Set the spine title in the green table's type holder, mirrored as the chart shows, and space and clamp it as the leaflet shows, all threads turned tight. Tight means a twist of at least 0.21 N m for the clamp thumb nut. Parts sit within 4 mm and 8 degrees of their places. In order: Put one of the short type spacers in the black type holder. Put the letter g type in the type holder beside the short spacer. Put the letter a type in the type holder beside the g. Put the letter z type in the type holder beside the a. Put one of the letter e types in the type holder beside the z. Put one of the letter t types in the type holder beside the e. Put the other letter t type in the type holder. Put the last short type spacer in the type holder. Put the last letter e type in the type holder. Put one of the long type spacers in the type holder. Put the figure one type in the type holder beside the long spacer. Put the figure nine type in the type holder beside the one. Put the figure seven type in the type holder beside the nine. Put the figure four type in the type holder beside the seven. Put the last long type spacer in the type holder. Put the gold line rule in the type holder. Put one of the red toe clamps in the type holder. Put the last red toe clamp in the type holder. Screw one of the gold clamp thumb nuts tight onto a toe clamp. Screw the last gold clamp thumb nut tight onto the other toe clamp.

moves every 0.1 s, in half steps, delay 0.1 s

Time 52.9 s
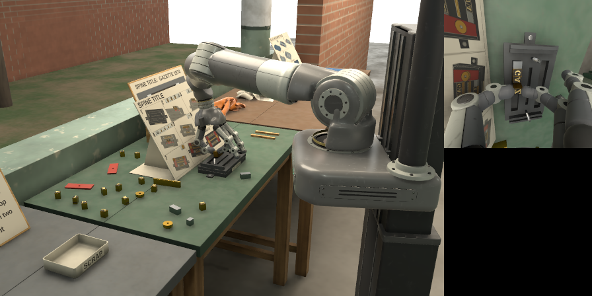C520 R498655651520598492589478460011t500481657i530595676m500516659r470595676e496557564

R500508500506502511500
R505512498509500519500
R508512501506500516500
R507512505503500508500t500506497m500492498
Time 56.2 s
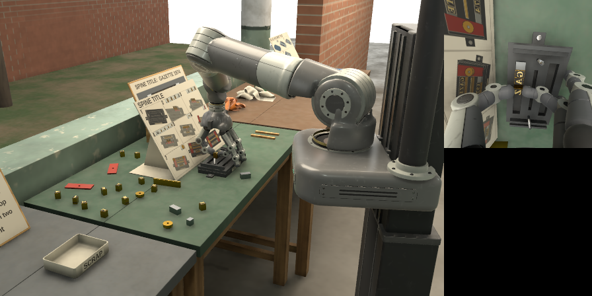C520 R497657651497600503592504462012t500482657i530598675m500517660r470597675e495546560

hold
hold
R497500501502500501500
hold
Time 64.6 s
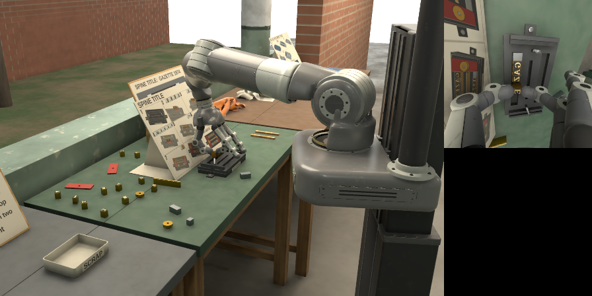C520 R496655648520597490589478461011t500481657i530600675m500515660r470603673e495554562

R497506501501500503500
R500508500506500511500
R505512498509500519500e488482482
R506508501506500516500e495484487
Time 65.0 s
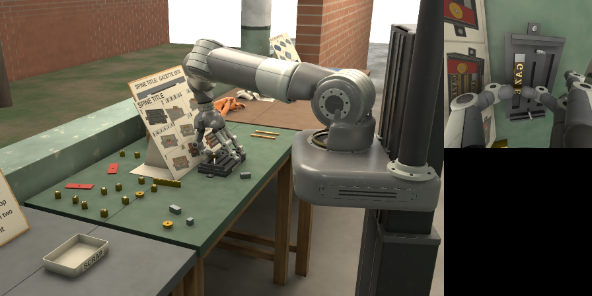C520 R496657648514599493590484460011t500481657i530600675m500515660r470603673e494554561

R506504507503500508500e504490502
hold
R501498503502500501500
hold
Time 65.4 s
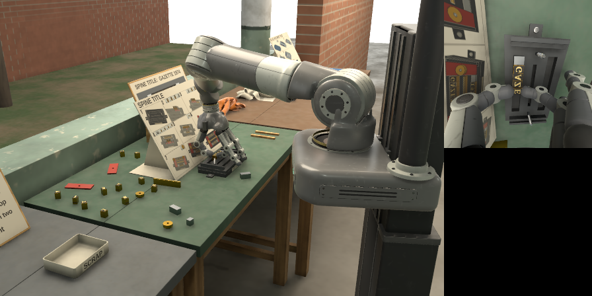C520 R497658649509600495591490460011t500481657i530600675m500515660r470603673e494552560

hold
R502500501t500504498m500492496r500504498
Rt500501499m500497499r500501499
Rt500499500m500501500r500499500
Rt500498500m500502500
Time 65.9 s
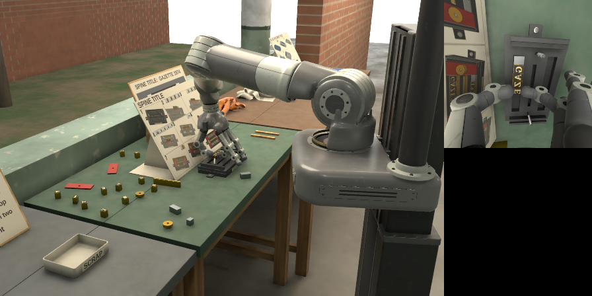C520 R497658649509600496591491460012t500480657i530600675m500515660r470604673e494552560

Rt500498500m500502500r500500501
R500500500r500501500
Ri500503498m500502500r500503498
R500498500m500501500
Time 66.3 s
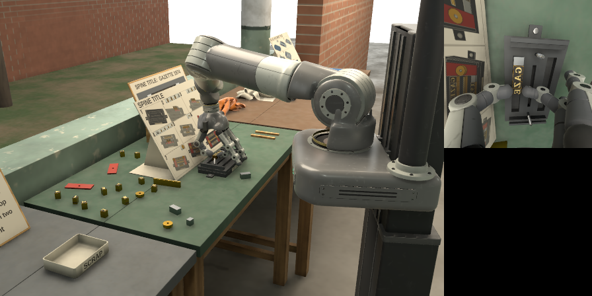C520 R497658649509600496591490460016t500478657i530600675m500518660r470604673e494552560

R500494500
R500486500
R498476499t500501500i500507496r500508495
R498464499i500514491r500515490
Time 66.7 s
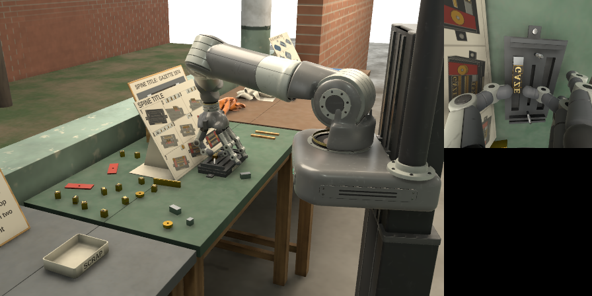C520 R497656649509600496591491460017t500478657i530603673m500519660r470600675e494551560

R501462498i500515490r500520486
R501476498i500512491
R500492500498500499500i500508493r500508494
Ri500505495r500505495
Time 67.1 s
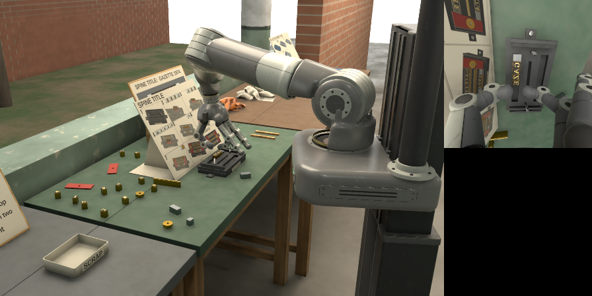C520 R497649649508600496591491460017t500479657i530619662m500519660r470617664e494547559

Ri500505496r500505495
Rr500505496
Re510482507
Ri500504496e520466515
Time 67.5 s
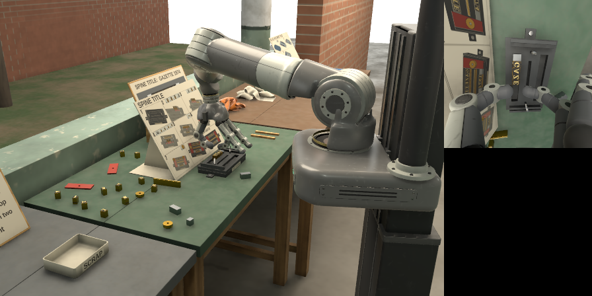C520 R497649649509600495591490460017t500479657i530621660m500519660r470619662e494547559

R502498501r500505496e525460517
Re529458519
Ri500503497r500502498e531462520
Re531466520
